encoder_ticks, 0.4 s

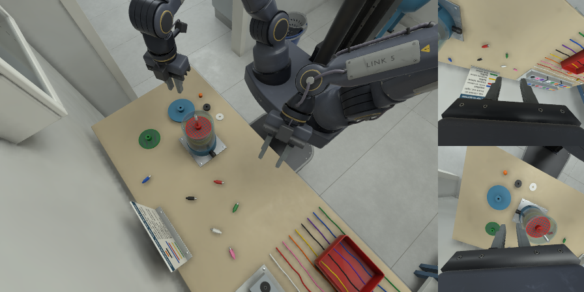R joints 2 24 20 86 -28 79 -4, 478 -184 236, 0 0 -100, -48 88 0, 22. L joints -28 5 5 131 -69 52 97, 400 165 207, 60 23 -77, -36 93 0, 41. Torso joints 515. Base. Camera 619 238 746, -22 -33 -92, -79 62 -3
2068,2319,2280,3022,1734,2952,2001,22,1730,2104,2110,3538,1258,2636,3157,41,515,0,0,2048

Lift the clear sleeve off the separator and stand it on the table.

2000,2412,2306,2934,1704,2985,2081,22,1730,2102,2110,3538,1259,2637,3156,41,515,0,0,2048
